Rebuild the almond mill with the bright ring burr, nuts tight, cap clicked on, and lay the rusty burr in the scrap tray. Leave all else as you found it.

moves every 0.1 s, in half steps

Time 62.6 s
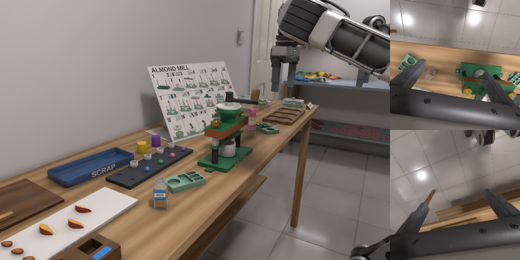C518 R661540528500600500437500422110e725517517 L568536477500600500437500423110e554489406

hold
R500494500e500494500 L500494500
R500482500e500482500 L500482500e500482500
R500466500e500468500 L500466500e500466500
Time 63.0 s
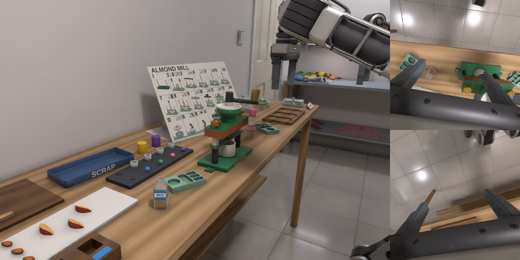C518 R661538528500600500437500422110e725516517 L568533477500600500437500423110e554487406

R500452500e496462502 L500452500e502456500
R500448500e498458502 L500446500e502454500
R500450500e500454500 L500450500e500454500
R500454500e502454498 L500456500e500456500
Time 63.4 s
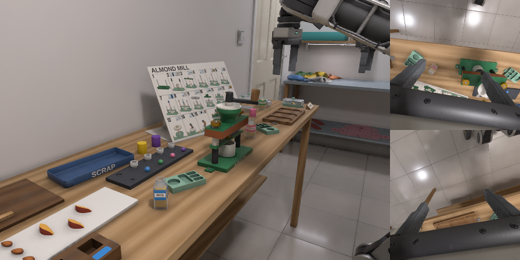C518 R661528528500600500437500423110e724506517 L568523477500600500437500423110e554477406

R500458500e500456500 L500460500e500456500
R500468500e504458498 L500470500e498462500
R500486500e506474495 L500486500e498478500
hold
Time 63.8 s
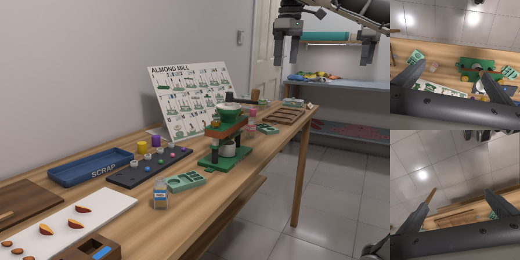C518 R661521528500600500437500422110e725498517 L568517477500600500437500423110e554470406

hold
hold
hold
hold
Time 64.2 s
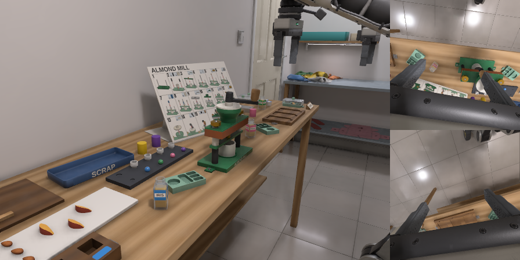C518 R661521528500600500437500422110e725498517 L568517477500600500437500423110e554470406

B506500497
B518500491
B532500483
B545499477
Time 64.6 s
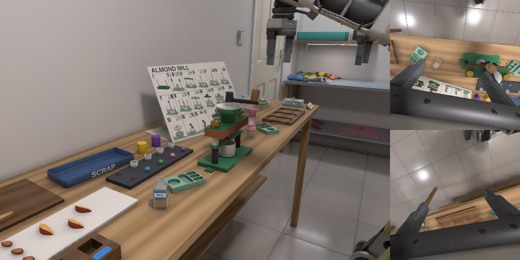C518 R658521533500600500434500425110e723498519 L564517486500600500434500425110e549470413

B554498472
B560498469
L500500502 B562498468
R502500500 B561498468
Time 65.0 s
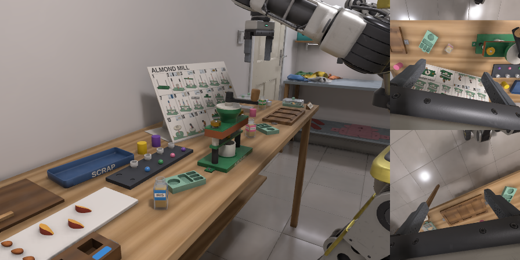C518 R651521550500600500428500431110e714498530 L552517511500600500427500431110e532470440

R502500500 B557499470
B550499474
B539499479
B526499486
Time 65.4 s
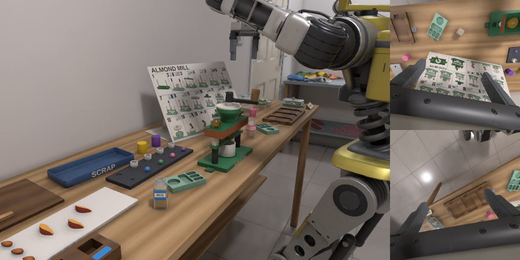C518 R646522564500600500423500437110e707498539 L545517532500600500423500437110e518470464

R502498498 B513500493
L502498496 B503500503
B499500515
B499500529
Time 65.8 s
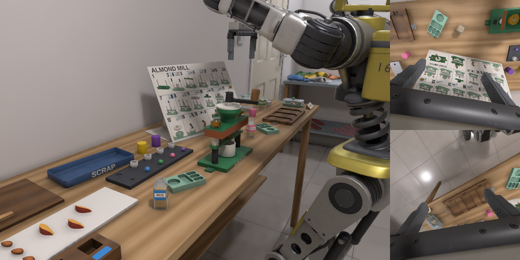C518 R643521565500600500424500435110e705498542 L543517531500600500424500435110e516470466

R498500500 L498500500 B500500542
R496500500 L496500498 B500500554
B500500563
R498500500 B501500570
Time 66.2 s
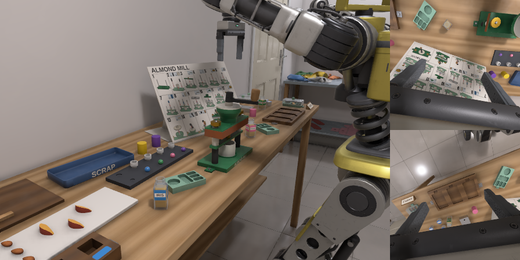C518 R622521568500600500436500423110e689498555 L529517517500600500436500423110e514470450

B501500574
B500500575
B500500574
B500500570
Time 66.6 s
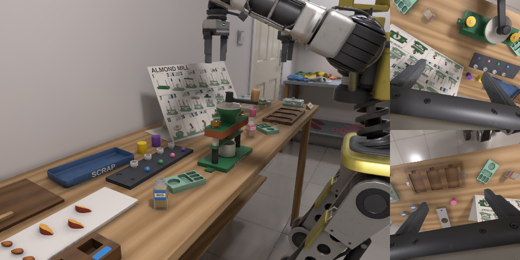C518 R594521566500600500455500411110e662498568 L515517496500600500455500411110e515470427

B500500564
R500500500 B500500555
B500500545
R502500500 B500500533
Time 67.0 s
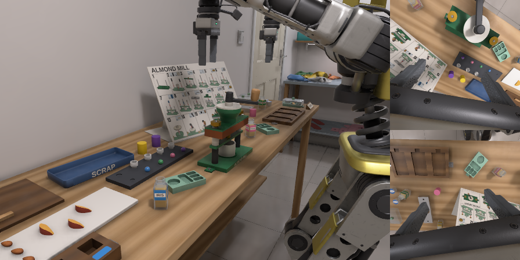C518 R576521561500600500469500405110e641498574 L508517480500600500469500405110e520470410

L500500502 B500500519
R502500502
hold
R502500502 L500500502
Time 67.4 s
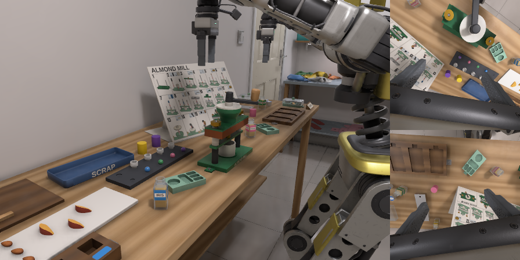C518 R574521561500600500471500404110e637498575 L508517478500600500471500404110e521470407

hold
hold
L507502489501492494488
L514504479503482486462
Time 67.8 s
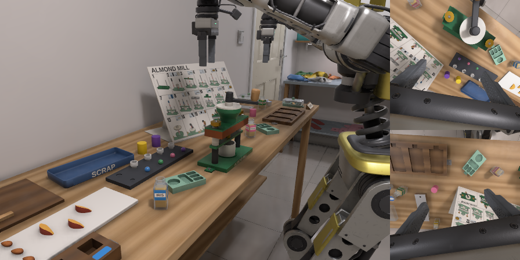C518 R574521561500600500471500404110e637498575 L508517477503600501475502403092e521470407

L523506464502468476500
L530506453499460468469
L533506447499456464500
L533506449497458464488
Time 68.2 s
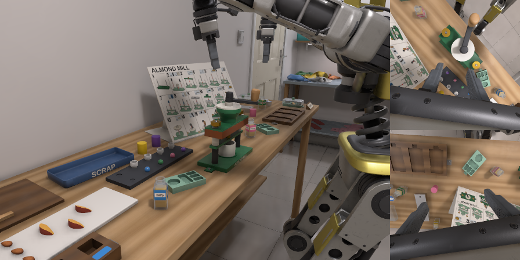C518 R574521561500600500471500404110e637498575 L515518467525597505505504400035e519473396

L528506459495466470500
L520504472494478478500
L509500485497488488500
L504500496
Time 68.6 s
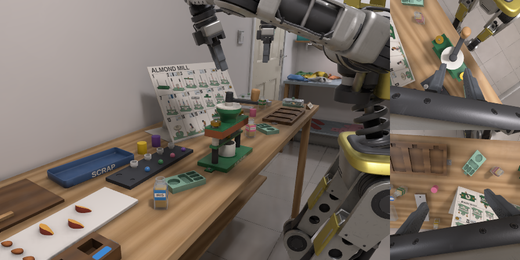C518 R574521561500600500471500404110e637498575 L518519462537593508520500402034e518476389

hold
hold
hold
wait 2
R493500495498500502500
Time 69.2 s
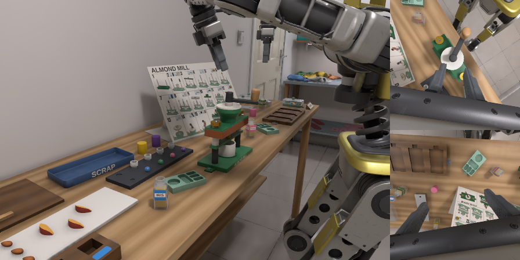C518 R574521561500600500471500404110e637498575 L518519462537593508520500402034e518476389

R483502488
R470504479497498506500
R457504468495498509500
R448502457493498511500e451514509
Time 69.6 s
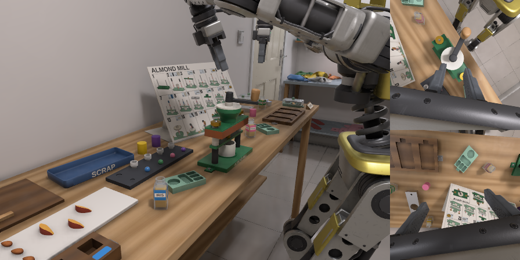C518 R567522555495600497472495404110e631501576 L519519462537593508520500402034e518476389

R439498443491496511500e440510507 Le500500500
R433494432489494513500e432506504
R430490420489494513500e422502501
R429486408491494513500e411498496
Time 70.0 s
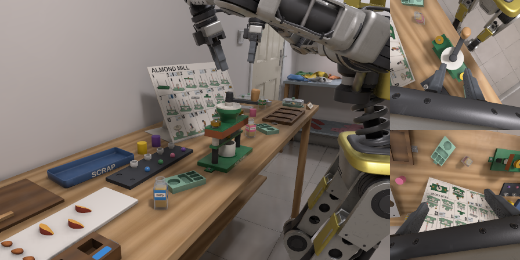C518 R552520539487598489477486404110e617502577 L519519462537593507520500402034e518476389

R432480396493492513500e401488489
R439476385495492511500e398480479 Le500500500
R449474378495490511500e401466471
R458476373497490510500e402458461
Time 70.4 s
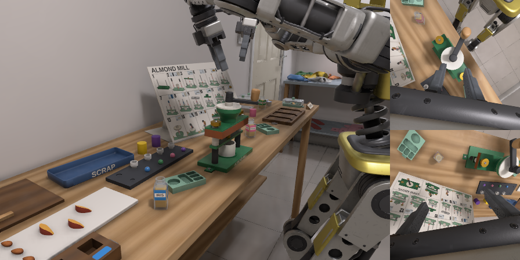C518 R540515514480597485484481403110e595498572 L518519462537593508520500402034e518476389

R470478374501492508500e405452452
R483482375505492508500e413446446
R493486380507492507500e424438439
R504492389509494507500e436436436
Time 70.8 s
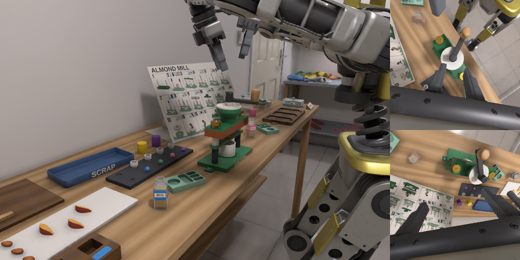C518 R537512488475596488491485402110e576486560 L518519462537593507520500402034e518476389

R511500401509494507500e448438433
R514506414511496507500e458442434
R515510426511498505500e468446435
R514512438511498505500e476450438
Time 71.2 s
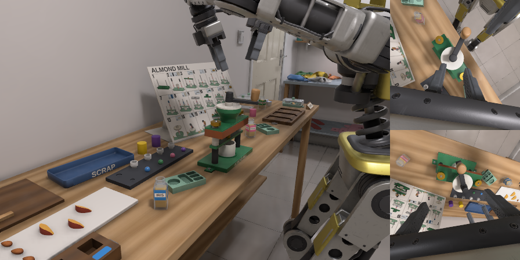C518 R540514470471596495493493400110e566473545 L518519462537593507520500402034e518476389

R516514450511500505500e483458445
R515514463509500505500e488466455
R510512473506500503500e493476465
R507508483504500504500e496484476
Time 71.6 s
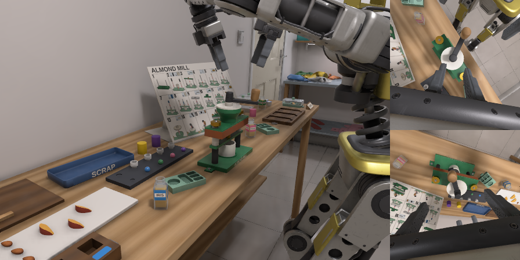C518 R543516462468595501493499400110e563465534 L519519462537593508520500402034e518476389

R503506492e499492488
hold
hold
R500502500500500500482 L500502500
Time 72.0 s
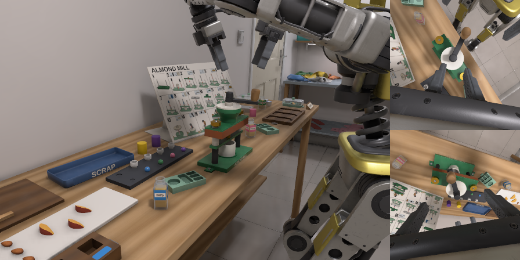C518 R543517462467594502493500400110e563464533 L518519462537593508520500402034e518476389

R494516501 L504518502
R488534503500498498462 L512536505e498508498
R480550504 L517554507e496512500
R478558506500500500471 L519560508
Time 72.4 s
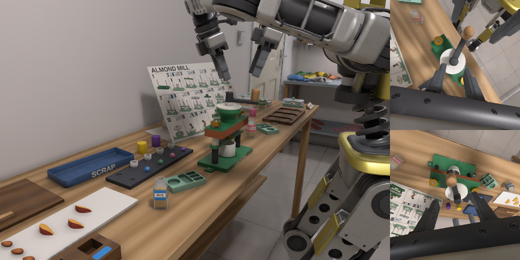C518 R540525462468595502494500400049e561468533 L521528463537593507520500402034e517478388

R476562504500498500500 L519558506
R476562504500498500493 L519550506
R480556504 L516540505
R484548503 L512532503
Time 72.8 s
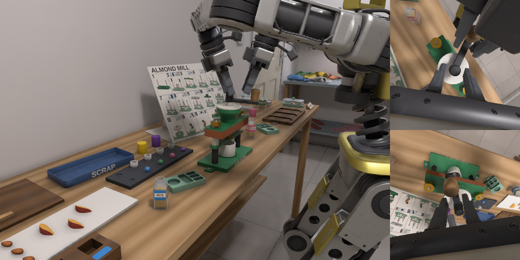C518 R536538463468595502495500400028e558475534 L525538464537593507520500402034e516483389

R486538501 L506518501
R490530501 L502506500
R494516501
R498506500
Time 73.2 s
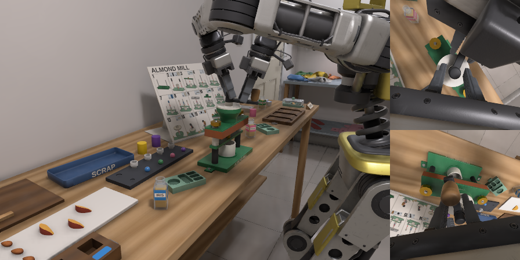C518 R534543463468595502495500400028e556479534 L525539464537593508520500402034e516484389

hold
L500498500500500500466
hold
L500500500
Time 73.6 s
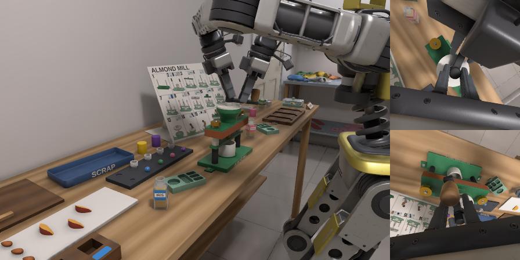C518 R534543463468595502495500400028e556479533 L525539464537593508520500402021e516484389

hold
R500500500500500500472
hold
hold
hold
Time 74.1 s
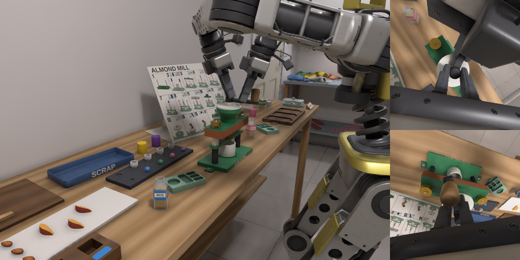C518 R534543463468595501495500400015e556479533 L525539464537593508520500402021e516484389

hold
hold
R500502500501500508500
R500504500502500518500
R500508500502500522500
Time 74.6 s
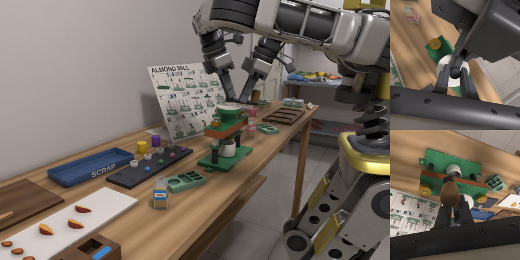C518 R534543463460592502495500400015e556478533 L525539464537593508520500402021e516484389

R500508500500500520500
R500510500499500512500 L498498500
R500512500501500506500 L498494500
R500514502 L500490500
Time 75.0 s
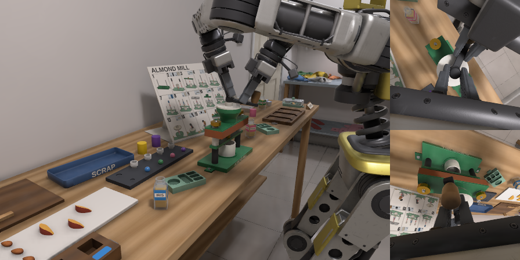C518 R534544463452588502495500400015e556477532 L525538464537593507520500402021e516484389

R500516502 L500488500
L498486500
R502518502 L498488500
L498488500
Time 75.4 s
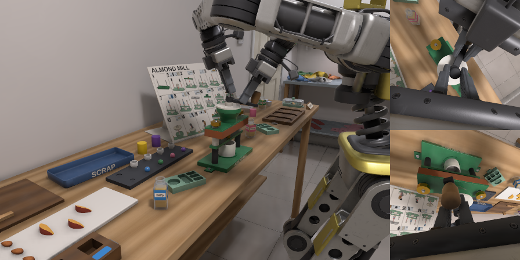C518 R534544463451587502495500400015e556477532 L526536464537593508520500402021e516483389

L498490500
L498494502
hold
hold
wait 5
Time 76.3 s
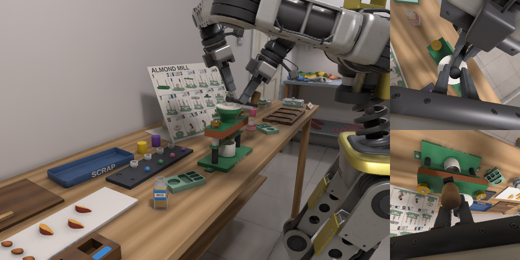C518 R534544463450587502495500400015e556477532 L526534464537593508520500402021e516482389

L494502501
L490502499
L488500499
L490500499
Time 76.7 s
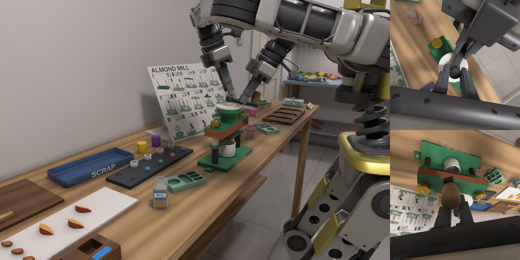C518 R534544463450587502495500400015e556477532 L524534464537593508520500402021e516482389

L494500499
hold
hold
hold
R500508502499500488500 L495496494498496502500
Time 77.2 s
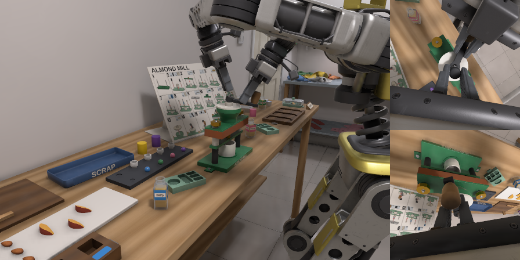C518 R534544463450587502495500400015e556477532 L523534464537593508520500402021e516482389

R500500500500500482500 L491496485498488502500
R502486500500500482500 L480514460496472504500
R500472500499500486500 L472534436493456509500e513498426
R498450500 L464548419493442511500e522502408
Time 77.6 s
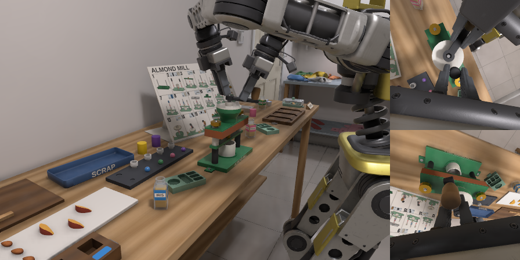C518 R534541463460592502495500400015e557476533 L520537456531594511539498408021e518482379

R502440502500502498500 L460552409495434511500e531510397
R509458509500512498500 L457556404497432508500e539520396
R516488523497526494500 L457556404499432506500e545524401
R530528541495548492500 L457556406500432504500
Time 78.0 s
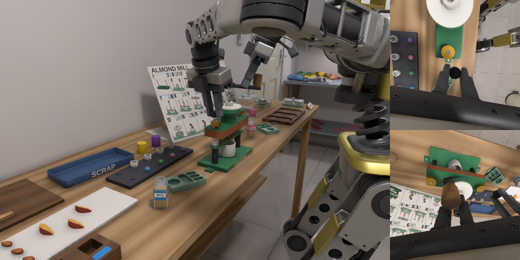C518 R536532466463593504486499401015e560472535 L511549436517596521578500438021e526485357

R544558558497568490500e503508514 L457554408502430504500
R554576567499580490500 L457556406506430501500
R559580573501586494500 L457554406508432499500
R561584577504590498500 L459556405510434499500
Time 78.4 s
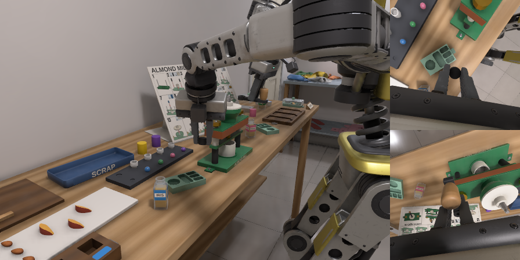C518 R545545478474595518442500419015e560476538 L503559418505595530598502479021e540494340

R559584575508588501500 L460560413512438499500
R552584564511578505500 L470570436510454497500
R541588550509562507500 L482580461506474497500
R525590532507538505500 L492582483502488500500e489512507
